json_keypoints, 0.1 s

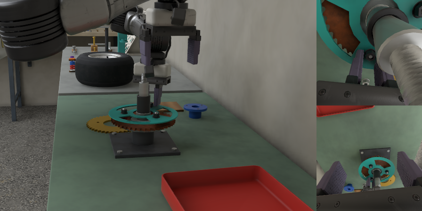R 505 -335 272, 0 0 -100, -97 -23 0, 94. L 482 -80 112, -2 -6 -100, -95 32 0, 23. Base. Camera 419 -1238 418, 7 96 -27, 100 -6 3
{"right": {"points": [504.6, -334.5, 392.1, 560.2, -321.2, 272.3, 449.4, -347.9, 272.0]}, "left": {"points": [483.8, -72.7, 231.4, 461.1, -73.6, 111.6, 501.9, -87.3, 111.7]}, "base": [0.0, 0.0, 0.000]}

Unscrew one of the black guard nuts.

{"right": {"points": [504.7, -334.5, 392.0, 560.3, -321.3, 272.1, 449.5, -348.0, 271.9]}, "left": {"points": [492.5, -78.1, 231.8, 471.7, -68.5, 112.1, 501.6, -99.4, 112.1]}, "base": [0.0, 0.2, 0.000]}
